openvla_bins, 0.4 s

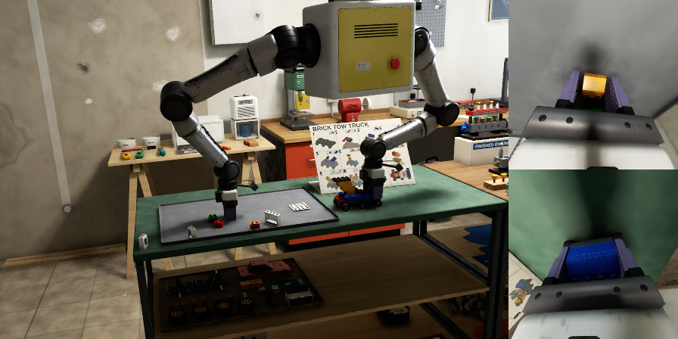R 453 89 1780, 6 96 26, 22 24 -94, 63. L -89 167 1707, 6 97 26, 17 24 -96, 43. Camera 1436, -6 -96 -26

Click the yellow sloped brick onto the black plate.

128 128 128 128 128 128 145 128 128 128 129 128 128 8
